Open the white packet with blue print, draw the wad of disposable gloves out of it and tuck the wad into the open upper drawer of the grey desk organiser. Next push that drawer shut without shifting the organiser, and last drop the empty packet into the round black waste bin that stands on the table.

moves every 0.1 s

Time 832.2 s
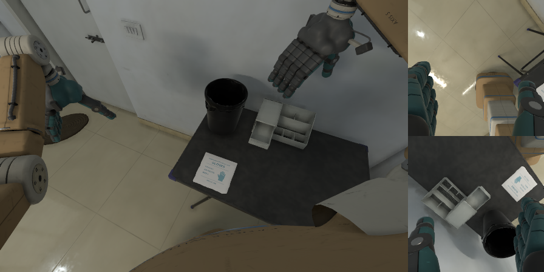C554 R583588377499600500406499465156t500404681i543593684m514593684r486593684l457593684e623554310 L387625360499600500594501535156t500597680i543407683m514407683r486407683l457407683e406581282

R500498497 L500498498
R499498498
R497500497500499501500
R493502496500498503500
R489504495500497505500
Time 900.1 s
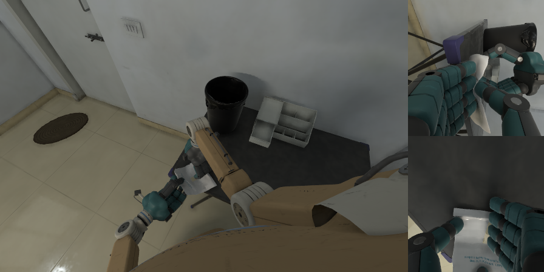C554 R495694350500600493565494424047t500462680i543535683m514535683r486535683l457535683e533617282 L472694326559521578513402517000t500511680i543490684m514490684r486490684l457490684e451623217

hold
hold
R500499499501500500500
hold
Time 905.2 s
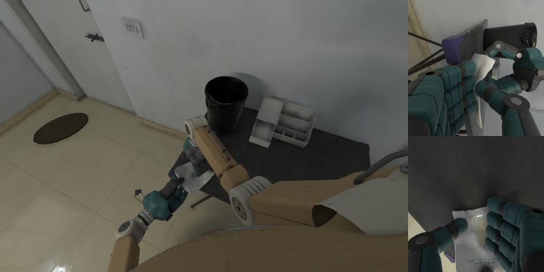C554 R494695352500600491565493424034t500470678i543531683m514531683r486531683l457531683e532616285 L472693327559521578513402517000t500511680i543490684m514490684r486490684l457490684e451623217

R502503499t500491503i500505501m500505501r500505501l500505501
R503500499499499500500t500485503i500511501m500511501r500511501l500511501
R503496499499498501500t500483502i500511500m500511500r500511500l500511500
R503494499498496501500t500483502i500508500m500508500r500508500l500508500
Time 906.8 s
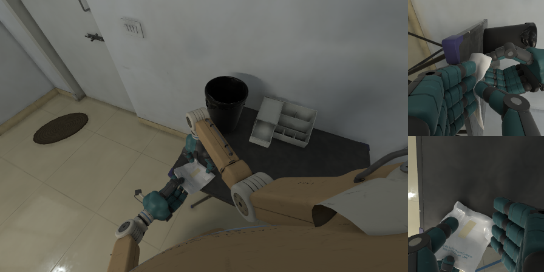C554 R498688353505599488598493482064t500453680i543543684m514543684r486543684l457543684e534615288 L472693326559521578513402517000t500511680i543490684m514490684r486490684l457490684e451623217

R501498499500495500500
hold
hold
R500498499
R502496499501496500500t500495500i500506500m500506500r500506500l500506500
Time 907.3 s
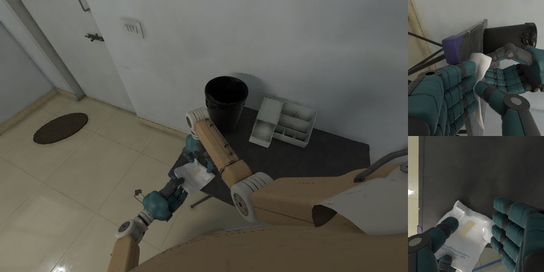C554 R498688353505599488598493484064t500453680i543543684m514543684r486543684l457543684e534615287 L472693326559521578513402517000t500511680i543490684m514490684r486490684l457490684e451623217

R504494499502489502500t500490500i500512500m500512500r500512500l500512500
R506493498502484503500t500484500i500517500m500517500r500517500l500517500
R507492497502482503500t500481500i500518500m500518500r500518500l500518500
R507492498502482503500t500480500i500518500m500518500r500518500l500518500
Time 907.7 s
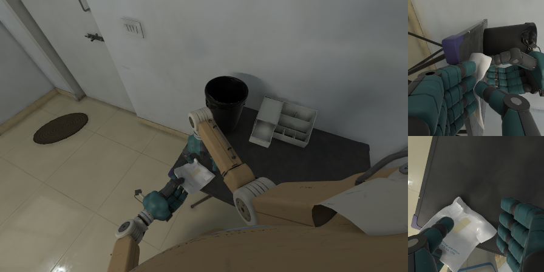C554 R500686353504600491600496501086t500443681i543556684m514556684r486556684l457556684e535617284 L472693326559521578513402517000t500511680i543490684m514490684r486490684l457490684e451623217

R507492498501483503500i500513500m500513500r500513500l500513500
R506493498501483502500
R506494497502483502500
R505495496502483502500
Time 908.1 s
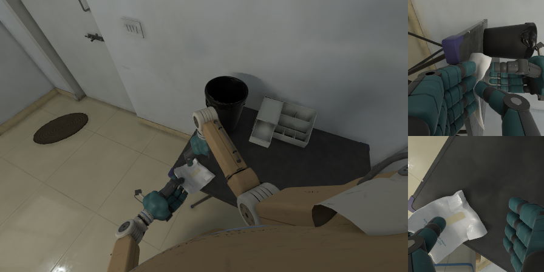C554 R503683352501600494595501531118t500427681i543571684m514571684r486571684l457571684e538618281 L472693326559521578513402517000t500511680i543490684m514490684r486490684l457490684e451623217

R505495496502483501500
R505497495502483501500
R504498494503482501500
R504499493503482500500
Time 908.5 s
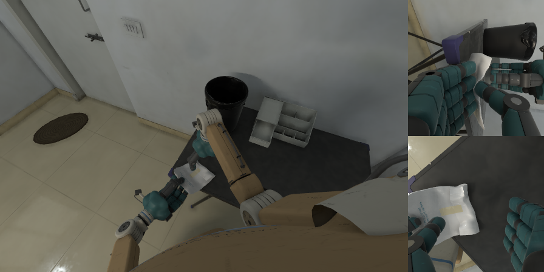C554 R505682351499600498583502555119t500427681i543571684m514571684r486571684l457571684e539620276 L472693326559521578513402517000t500511680i543490684m514490684r486490684l457490684e451623217

R504500492503482500500
R504501492503482499500
R503501493503483499500
R503501493503483499500
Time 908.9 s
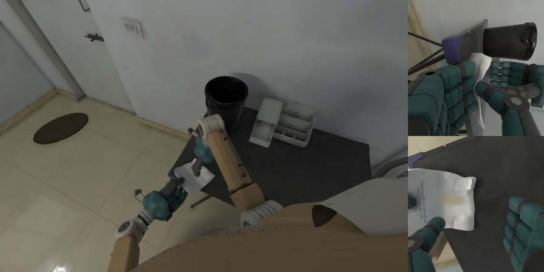C554 R506683348500600501567499574119t500427681i543571684m514571684r486571684l457571684e539621270 L472693326559521578513402517000t500511680i543490684m514490684r486490684l457490684e451623217

R503501492502483499500
R503501492502482500500
R504501493503482500500
R504501494503487499500
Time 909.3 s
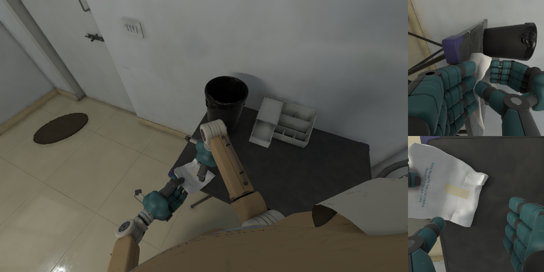C554 R508684345499600505542496591119t500427681i543571684m514571684r486571684l457571684e539621264 L472693326559521578513402517000t500511680i543490684m514490684r486490684l457490684e451623217

R501499496501494499500
R500499498500499500500
hold
hold
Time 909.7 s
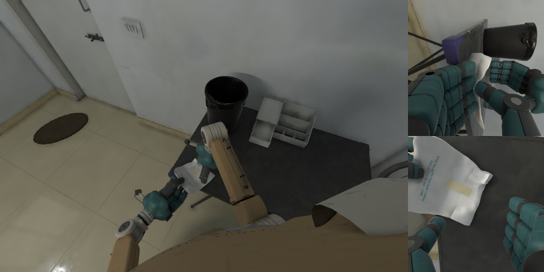C554 R508685345499600506537494593119t500427681i543571684m514571684r486571684l457571684e539622263 L472694326559521578513402517000t500511680i543490684m514490684r486490684l457490684e451623217

R500498499
R500500499
R499505499
R499509499
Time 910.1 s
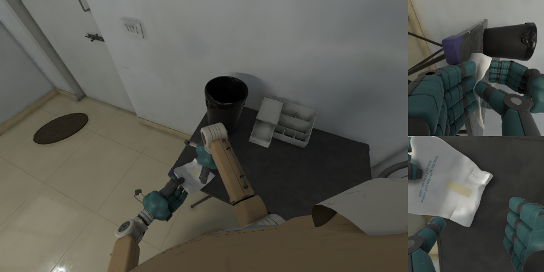C554 R508687345499600506537495593119t500427681i543571684m514571684r486571684l457571684e539622263 L472693326559521578513402517000t500511680i543490684m514490684r486490684l457490684e451623217

R499510499
R499509499
R499509499
R500506499
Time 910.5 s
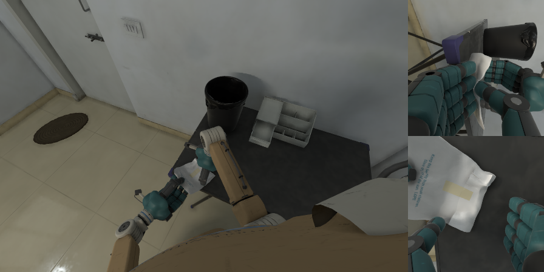C554 R508691345499600506537495593119t500427681i543571684m514571684r486571684l457571684e539622263 L472693326559521578513402517000t500511680i543490684m514490684r486490684l457490684e451623217

R500502499
hold
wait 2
R500500499
R500501499
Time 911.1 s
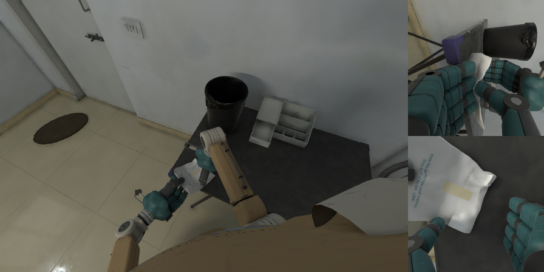C554 R508692345499600506537494593119t500427681i543571684m514571684r486571684l457571684e539622263 L472693326559521578513402517000t500511680i543490684m514490684r486490684l457490684e451623217

R500502499
R500502500
R500502500
R501501499
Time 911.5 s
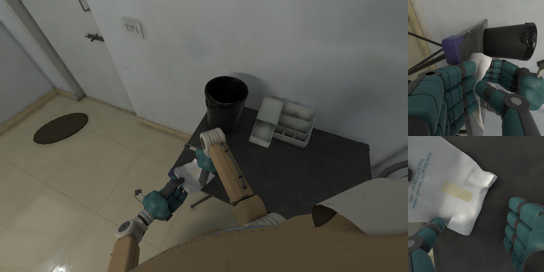C554 R508693345499600506537495593119t500426681i543571684m514571684r486571684l457571684e539622264 L472693326559521578513402517000t500511680i543490684m514490684r486490684l457490684e451623217

R501501499
R500502499t500499500
R500502499
R500498499
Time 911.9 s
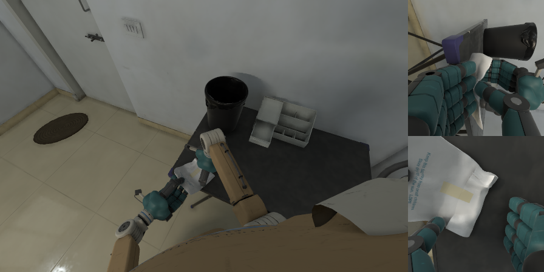C554 R507694345499600506537495593119t500426681i543571684m514571684r486571684l457571684e539622264 L472694326559521578514402517000t500511680i543490684m514490684r486490684l457490684e451623217

hold
hold
hold
hold
hold
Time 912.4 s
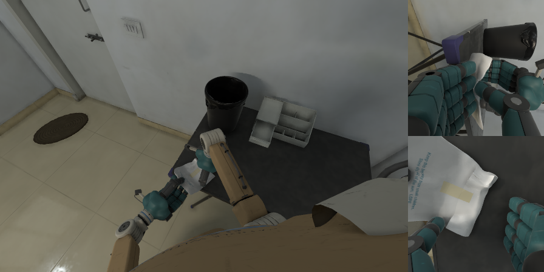C554 R508694345499600506537495593119t500426681i543571684m514571684r486571684l457571684e539622264 L472693326559521578513402517000t500511680i543490684m514490684r486490684l457490684e451623217

R502499500
R503499501
R503499501
R503499501
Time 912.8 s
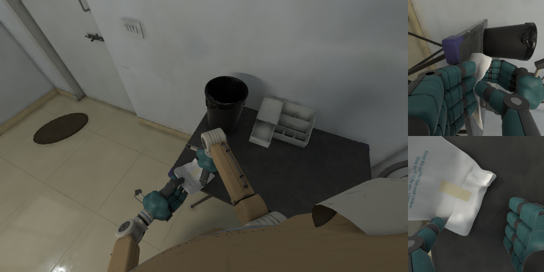C554 R508694345499600506537495593120t500425681i543571684m514571684r486571684l457571684e540622264 L472694326559521578513402517000t500511680i543490684m514490684r486490684l457490684e451623217

R503498501
R502498502
R502499502t500500499
R502499501
